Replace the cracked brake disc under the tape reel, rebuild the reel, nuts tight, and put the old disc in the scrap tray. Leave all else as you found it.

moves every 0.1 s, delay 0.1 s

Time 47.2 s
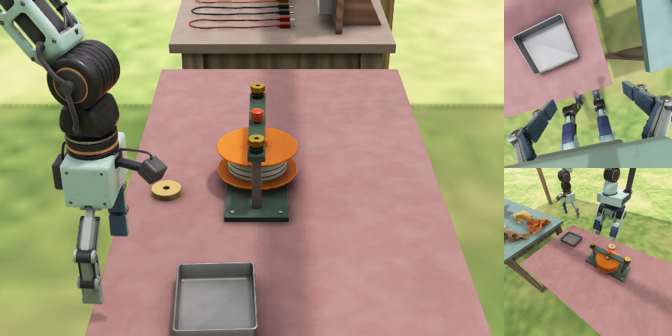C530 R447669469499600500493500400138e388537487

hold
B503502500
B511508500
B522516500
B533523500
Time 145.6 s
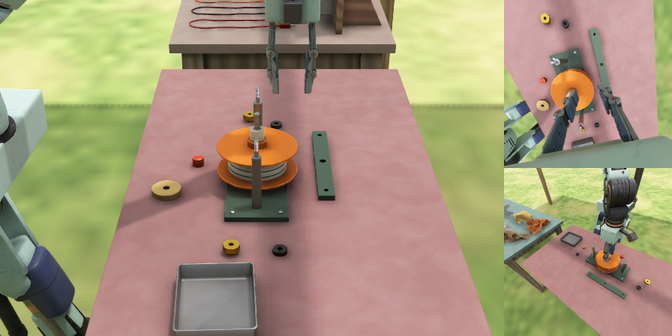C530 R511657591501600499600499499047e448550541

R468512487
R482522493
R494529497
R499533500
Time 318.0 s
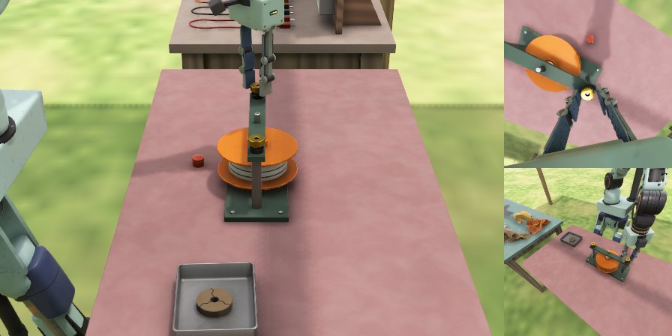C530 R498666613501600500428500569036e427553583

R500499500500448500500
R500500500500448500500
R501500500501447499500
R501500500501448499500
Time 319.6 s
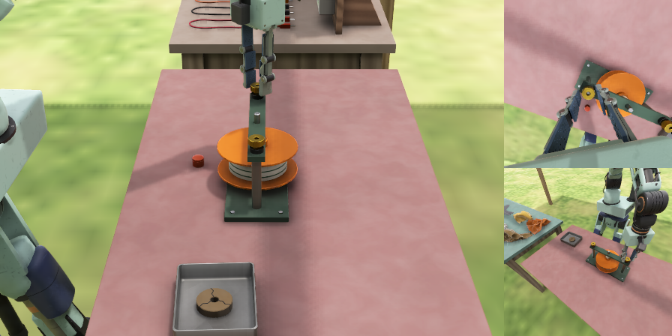C530 R498666613499600499570500429036e442551562

R500500500500449499500
R500501500500448499500
R500501500500449500500
R500500500499447500500
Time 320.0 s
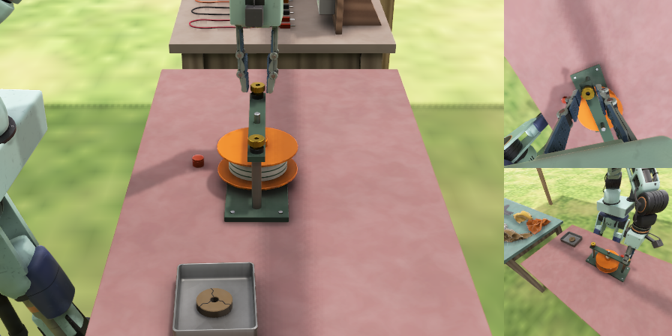C530 R498666613500600499600500499036e445552557

R500500500500449500500
R500500501500448500500
R500500500500448500500
R500500500500447499500
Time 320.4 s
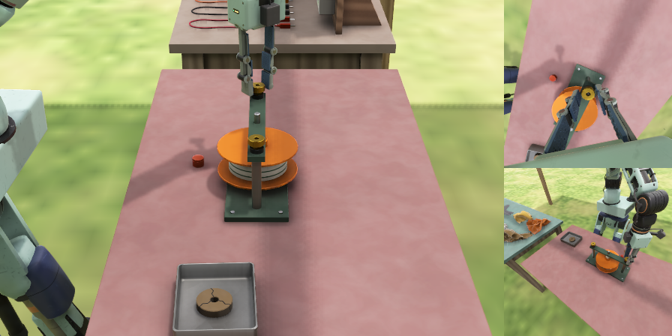C530 R498666613500600499572500570036e450555552

R500500500500447499500
R500501500500449500500
R500501500500449500500
R500500500500449500500
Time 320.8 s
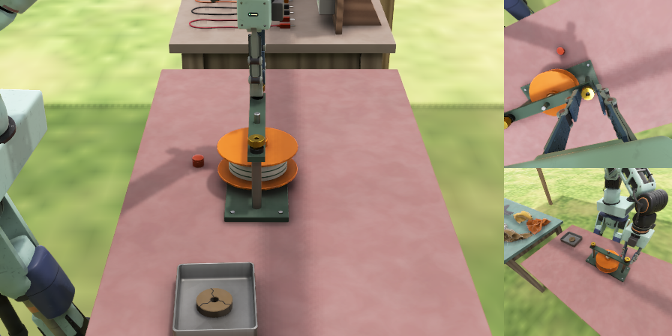C530 R498666613501600500501500600036e453557547

R500499500500455500500
R500500499500466500463
R500501500500480500500
hold
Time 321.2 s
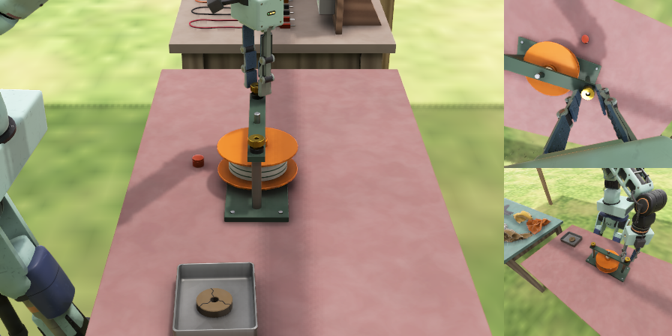C530 R498666613500600501439500580036e457561543

R500500500
R500500500500504500500
R500500500500518500500
R500500500500534500500
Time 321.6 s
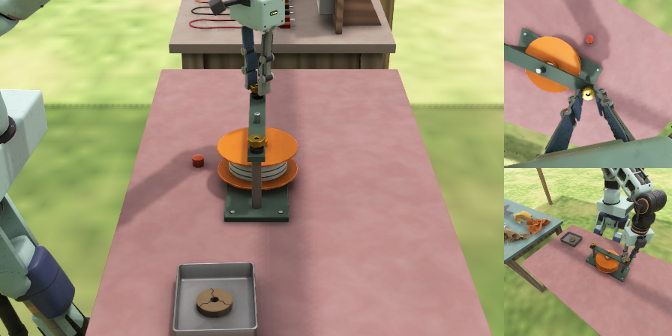C530 R498666613500600501436500577026e457561543

R500500500500545500500
R500500500500550500500
R500500500500551500500
R500500500500552500500
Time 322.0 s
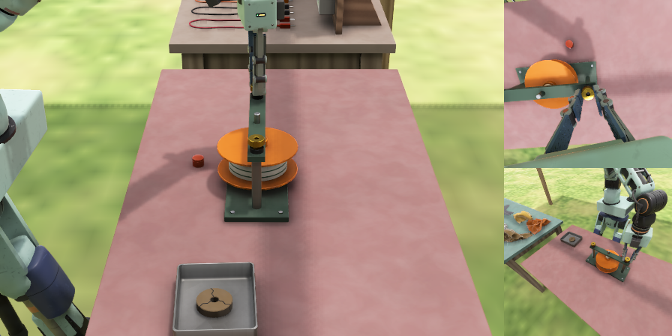C530 R498666613501600500492500600026e454558547

R500500500500552500500
R500500500501552500500
R500500500501552500500
R500500500501551500500
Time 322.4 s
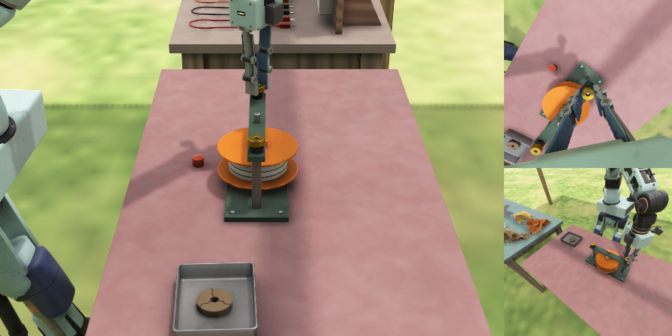C530 R498666613501600499565500576026e450555552

R500500500501552500500
R500500500501552500500
R500500500500552500500
R500500500500554501500
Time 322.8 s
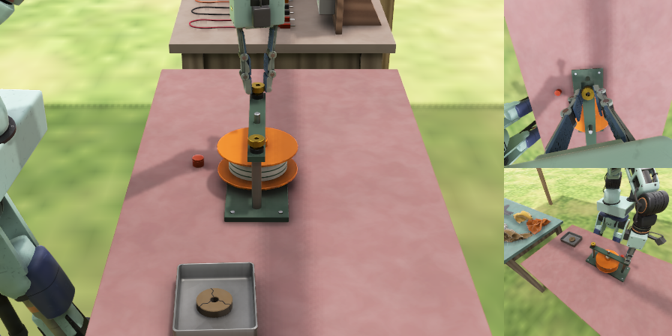C530 R498666613500600499599500511026e446553557

R500500500501555501500
R499500500500556500500
R499500500500556500500
R499500500500555500500
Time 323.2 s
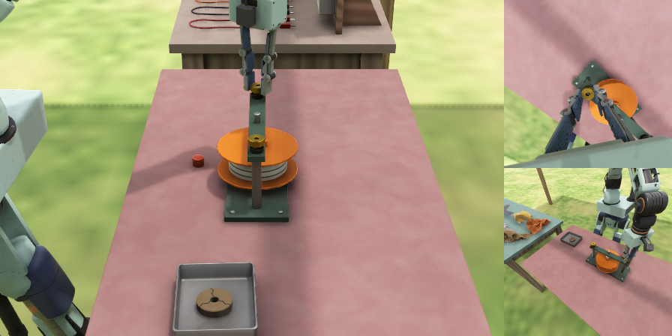C530 R498666613499600499579500438027e442552562

R499500500500555500500
R500500500500555500500
R500500501500555501500
R500500501500555501500
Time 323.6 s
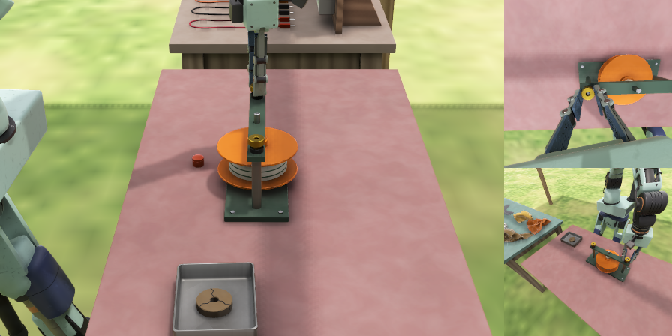C530 R498666613499600500512500401027e438551567

R500500500500553500500
R500500500500555500500
R500500500500554500500
R500500500500555500500
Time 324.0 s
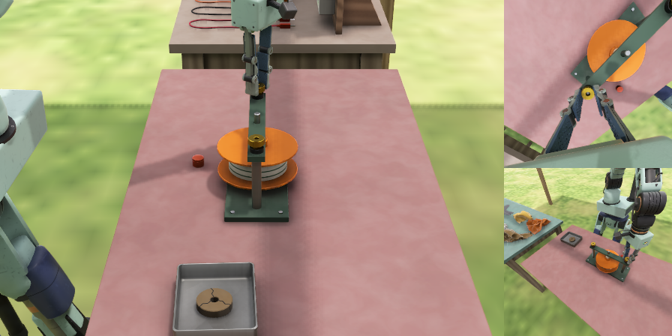C530 R498666613499600500439500421027e435551572

R500500500500556500500
R500500500500555500500
R500501499500555501500
R500501499500555501500
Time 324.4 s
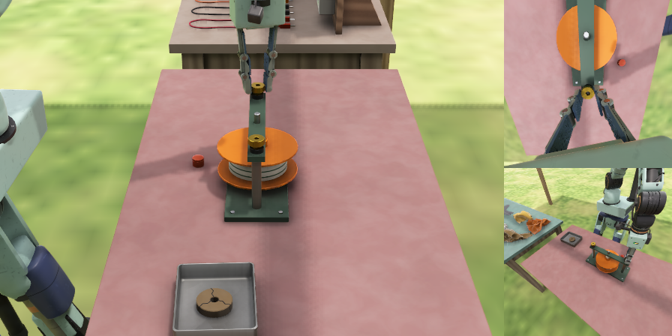C530 R498666613500600501401500486027e431551577

R500501500500549500500
R499501500500546500500
R499501500500539500500
R499501500500533501500
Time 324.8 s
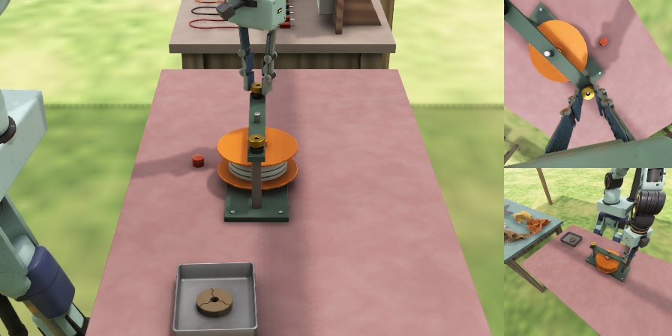C530 R498666613501600501417500556027e427552582

R499501500500528501500
R500501500500522501500
R499501500500514500500
R499501500500506500500
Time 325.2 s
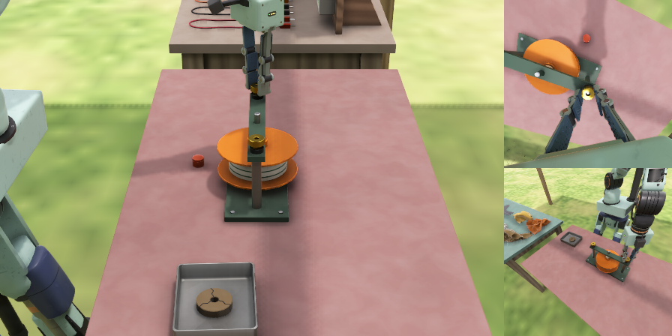C530 R498666613501600501444500583027e426554584

hold
hold
R499500500500501501518
hold
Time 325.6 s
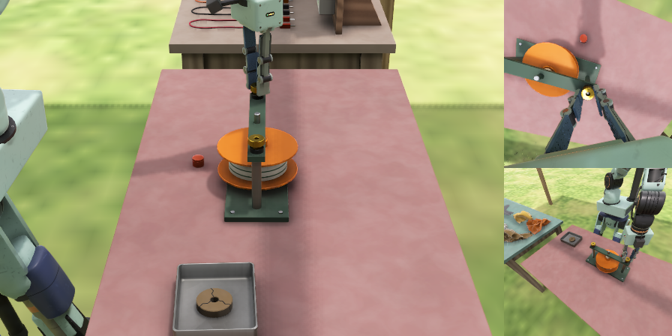C530 R498666613501600501447500585026e425554585

hold
R501499500500501500500
hold
hold
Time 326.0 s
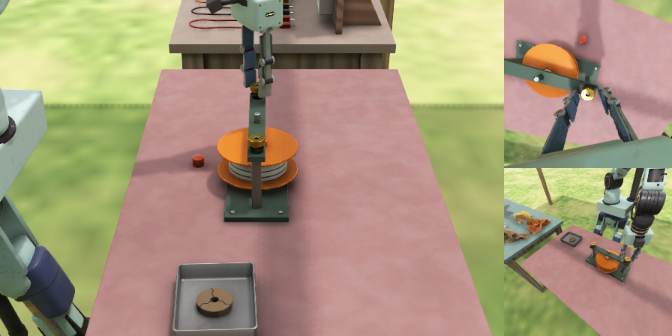C530 R498666612500600501448500585044e425554585

R500500501500500500505
hold
hold
hold
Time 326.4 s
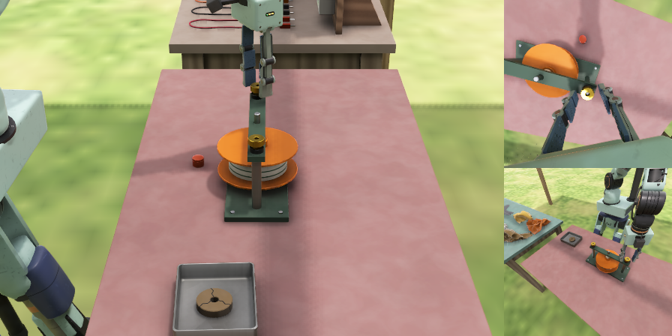C530 R498666613500600501448500585049e425554585

R500496500500498500500
R500489499500496500500
R494483497500492500500
R484480493500489500500
R469485489500488500496
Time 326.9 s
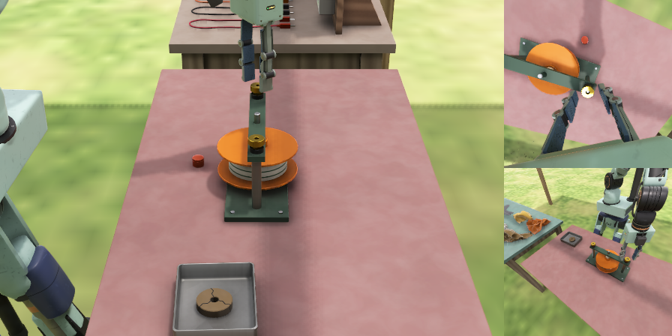C530 R497662612500600501443500582049e424551583

R457493484500488500500
R453499482499487500500
R458502483499487500500
R467514487499487500500
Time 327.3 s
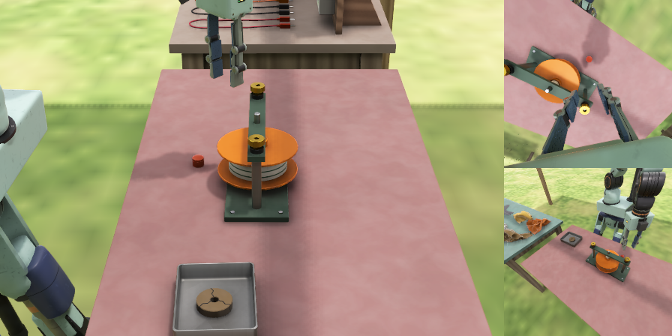C530 R481658606501600501428500570045e413540574

R475532490500487501500
R483546494500487501500
R491553496500488500500
R495553498499489500500
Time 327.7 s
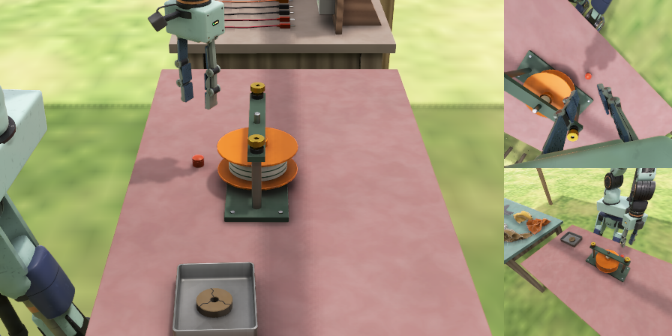C530 R469670601500600501416500554045e412538573

R498546499500491500500
R499535500500494500500
R500523499
R500512500
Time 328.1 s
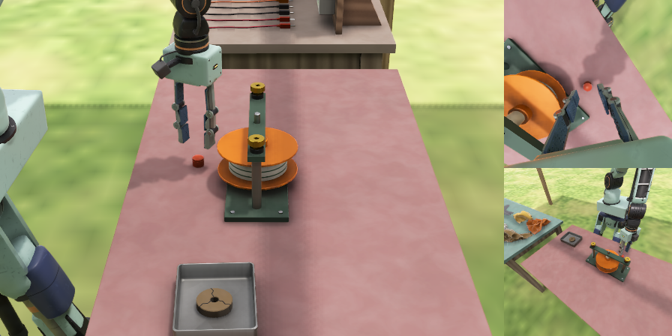C530 R468690600500600500409500542045e421548580

hold
hold
hold
hold
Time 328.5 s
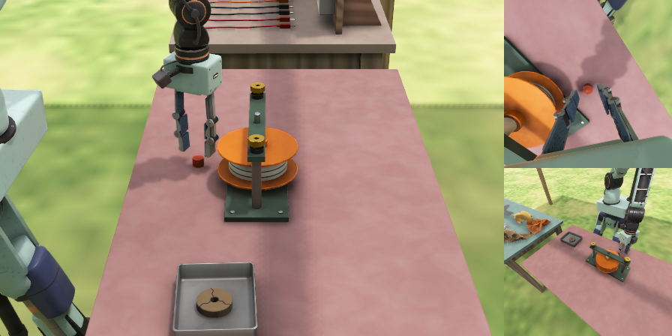C530 R468693600500600500409500542045e423549581

R500503501
R501507501
R501512500
R501515500
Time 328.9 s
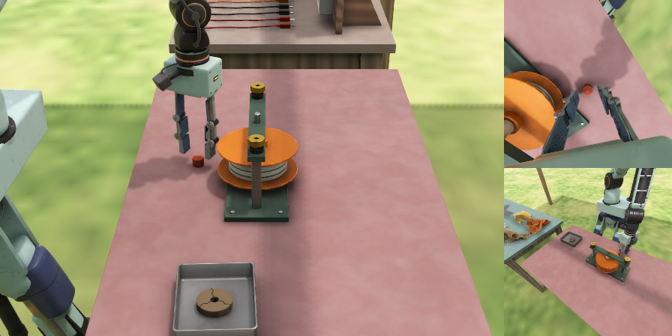C530 R468695600500600500409500542045e424550582

R500513500
R500508500
R500503500
hold
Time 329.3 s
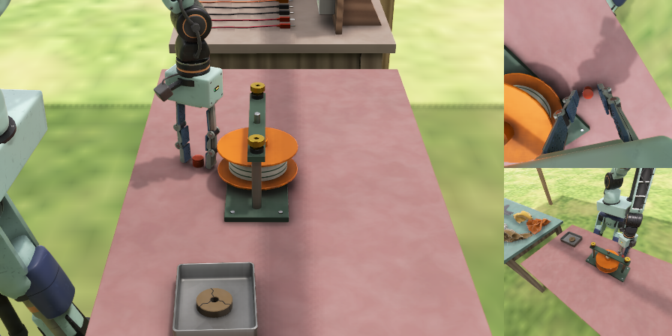C530 R468700600500600500409500542045e427553583

hold
R500500500500500500460
R500500500500500500460
R500500500500500500460
R500500500500500500463
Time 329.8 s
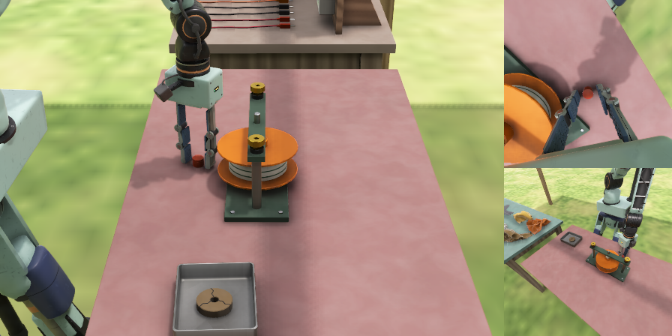C530 R468700600500600500409500542036e427554583

hold
hold
hold
hold
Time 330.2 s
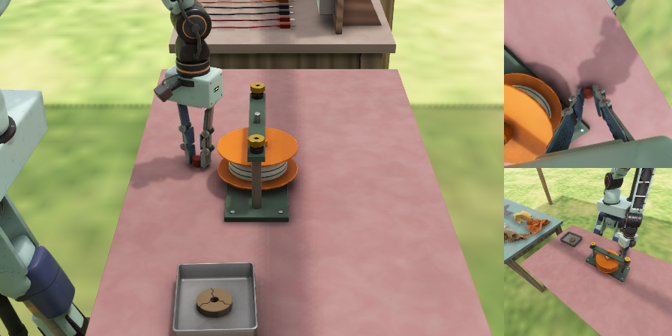C530 R468700600500600500409500542022e427554583

hold
hold
R500493500500497500500
R500484500500494500500
R500470500500491500500
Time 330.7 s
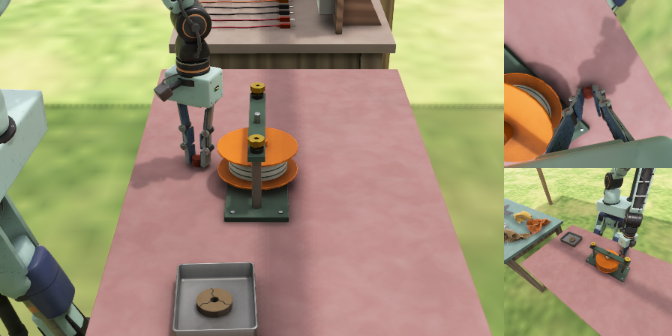C530 R468699600500600500408500540021e426553583

R502458499500488500500e484475480
R504451497500487500500
R506449496500487500500
R511449494500488500500
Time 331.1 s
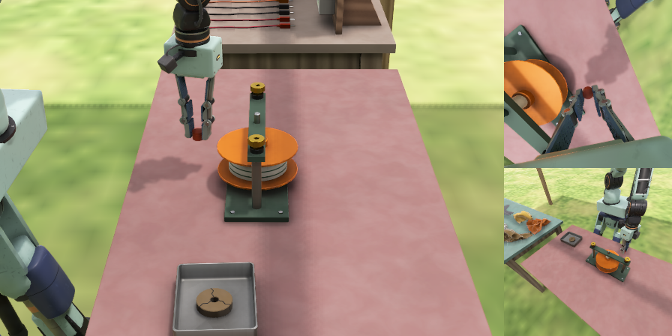C530 R469682600501600501403500524021e420543575

R517452490499488501500
R527460486499487501500
R536469482500487500500
R542483478500487500500
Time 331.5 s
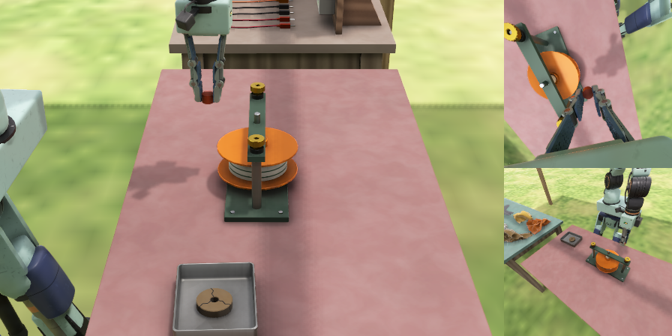C530 R476661596500600501400500506021e415536565

R543496477500488500500
R537505481500490499500
R527509486500492499500
R514511492
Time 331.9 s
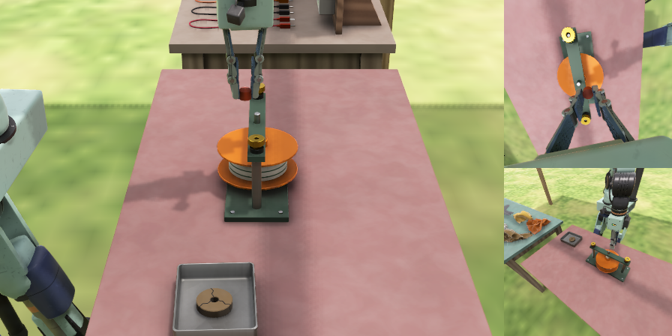C530 R494658587499600501401499488021e425539562

R505511497
R500507500
hold
hold
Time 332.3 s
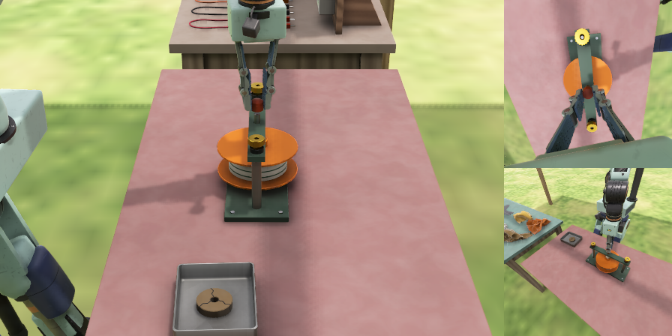C530 R498662585500600501401500484021e429541563

R500500500
hold
R500502500
R500504500
R500507500
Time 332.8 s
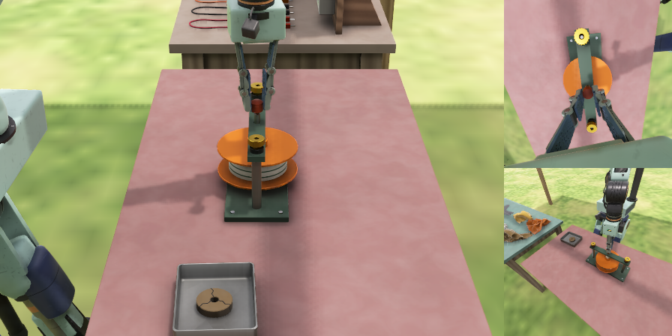C530 R497662585500600501401500484021e429541563

R501508499
R501509499
R500509500
R500505500
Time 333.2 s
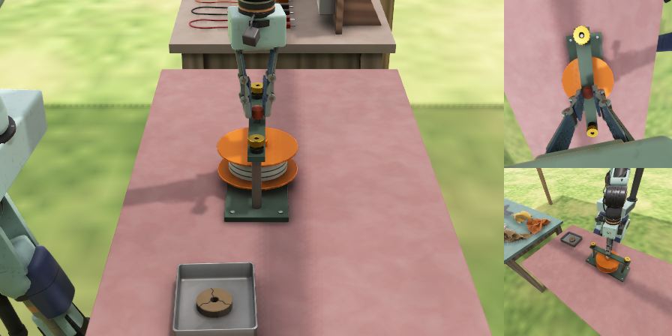C530 R498666585500600501401500484021e430543563

R500501500
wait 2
R500503500
R500506500
R500511500
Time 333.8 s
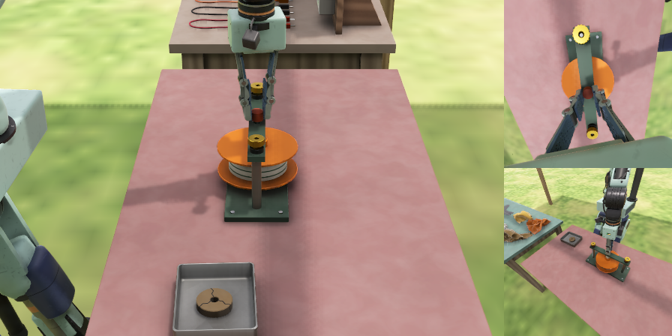C530 R498667585500600501401500484021e431543564

R500515500
R500518500
R500521500
R500522500
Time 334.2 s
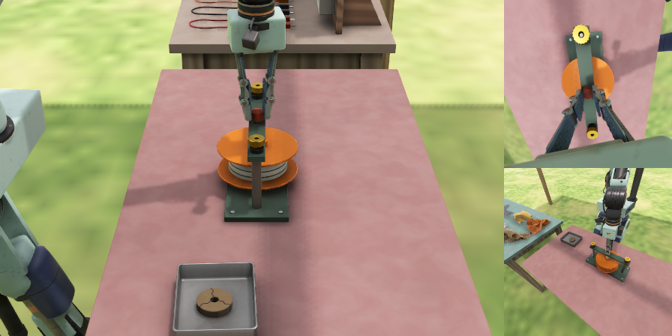C530 R498667585500600501401500484021e432544564

R500521500
R500516500
R500510500
R500508500
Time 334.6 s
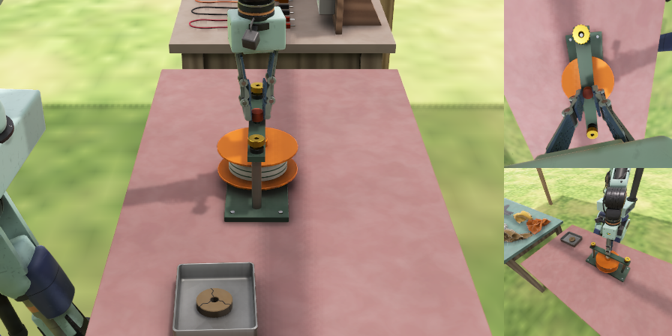C530 R498667585500600501401500484021e432544564

hold
hold
R500505500
R500503500
R500500500
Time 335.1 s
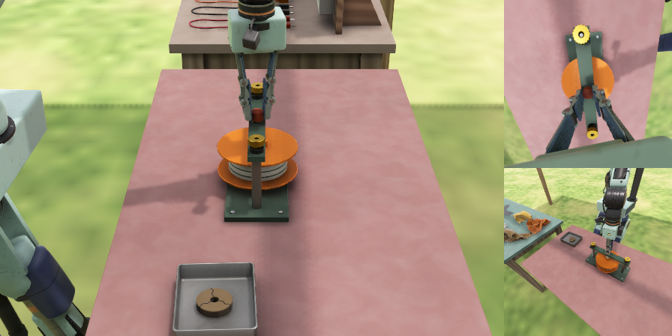C530 R498667585499600501401500484021e431543564

R500498500
hold
hold
R500499500
R500500500500500500518
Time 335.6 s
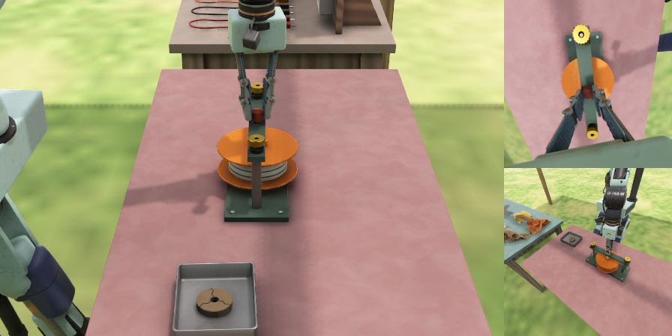C530 R498667585499600501401500484021e431543564

hold
hold
hold
R500500500500500500505
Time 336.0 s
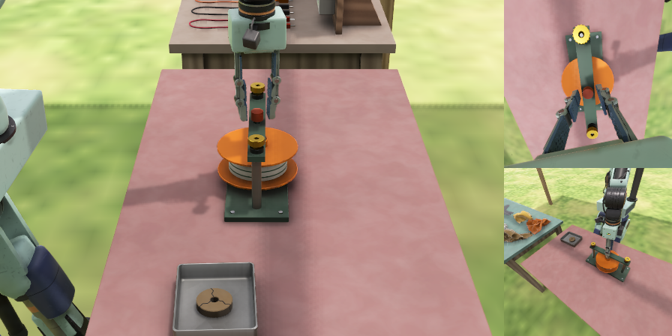C530 R498667585499600501401500484039e431543564

hold
R500499500
R500495500
R500487500
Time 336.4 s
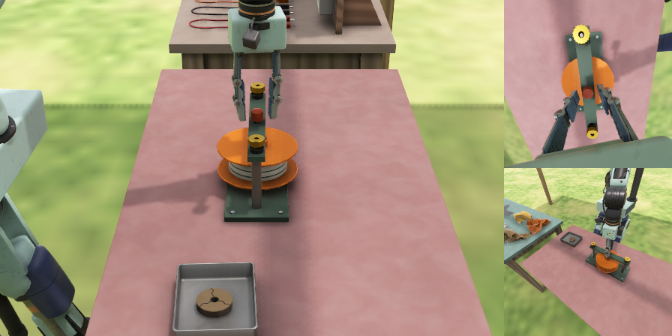C530 R498666585499600501401500484044e431543564

R499475500
R496465498
R487462494
R477465491
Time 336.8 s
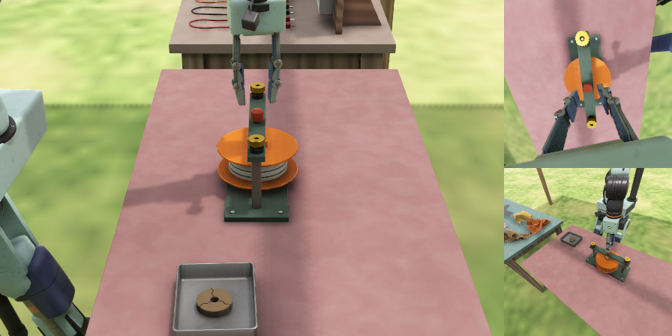C530 R497656585500600501401500484044e426539561

R473474489
R475483489
R481491492
R489495495
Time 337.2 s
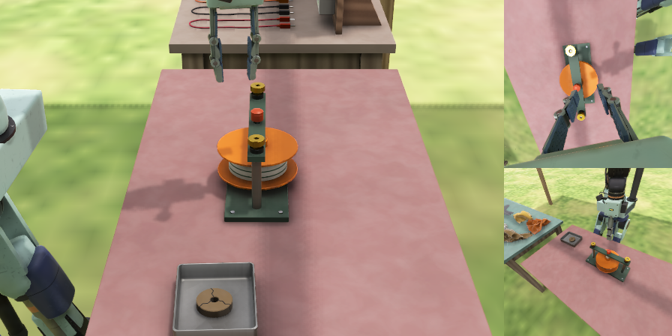C530 R487644580500600501401500484044e415531553

R495498498
hold
hold
hold
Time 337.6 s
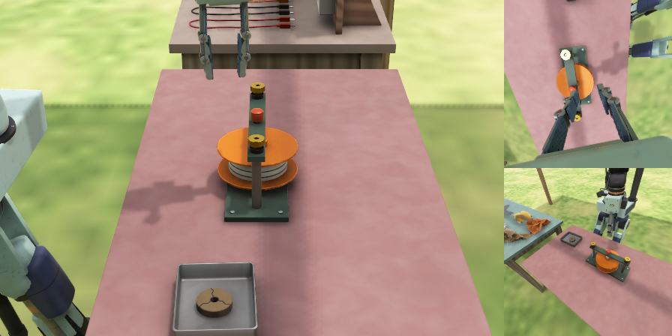C530 R484643579500600501401500484044e412530551

hold
hold
hold
hold
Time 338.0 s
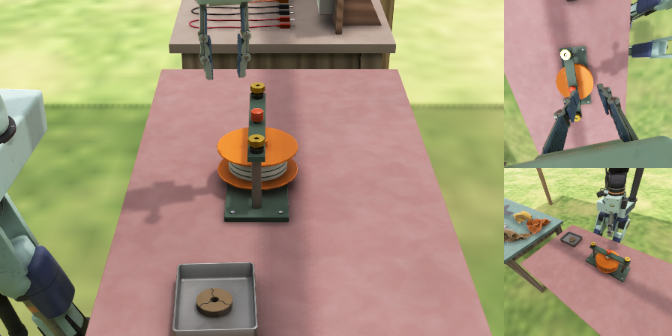C530 R484643579499600501401500484044e412530551

hold
hold
hold
hold
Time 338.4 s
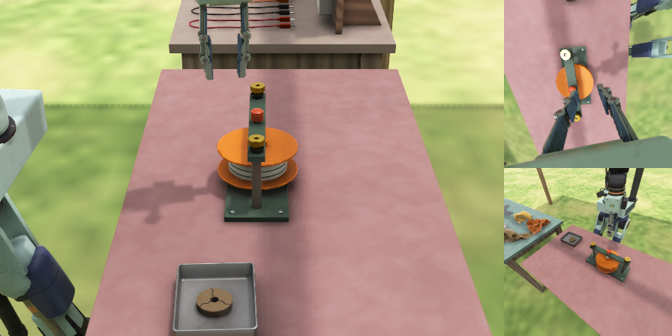C530 R484643579499600501401500484044e412530552

done
